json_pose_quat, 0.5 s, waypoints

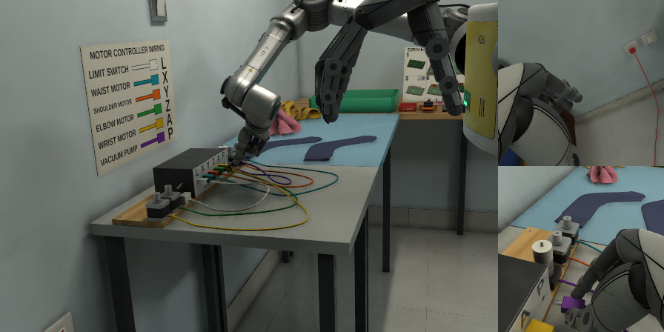R 663 -264 60, 48 -12 -87, -24 -97 1, 4, tips 16 35 134, 19 61 135, 7 48 68, -11 46 61. L 370 563 321, 0 0 -100, -100 0 0, 104, tips 9 10 133, 25 -112 135, 7 -113 135, -11 -113 131. Base. Camera 443 1111 403, 13 -96 -25, -99 -12 -6
{"right": {"position": [0.663, -0.264, 0.060], "rotation": [0.034, 0.959, -0.115, 0.256], "gripper": 0.004, "thumb": [0.016, 0.035, 0.134], "index": [0.019, 0.061, 0.135], "middle": [0.007, 0.048, 0.068], "ring": [-0.011, 0.046, 0.061]}, "left": {"position": [0.370, 0.563, 0.321], "rotation": [0.001, 0.707, -0.707, 0.000], "gripper": 0.104, "thumb": [0.009, 0.010, 0.133], "index": [0.025, -0.112, 0.135], "middle": [0.007, -0.113, 0.135], "ring": [-0.011, -0.113, 0.131]}, "base": [0.000, 0.000, 0.000]}

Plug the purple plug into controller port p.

{"right": {"position": [0.664, -0.264, 0.059], "gripper": 0.000, "thumb": [0.018, 0.045, 0.130], "index": [0.019, 0.050, 0.131], "middle": [0.007, 0.048, 0.067], "ring": [-0.011, 0.047, 0.060]}, "left": {"position": [0.370, 0.563, 0.320], "rotation": [0.002, 0.707, -0.707, 0.000]}}
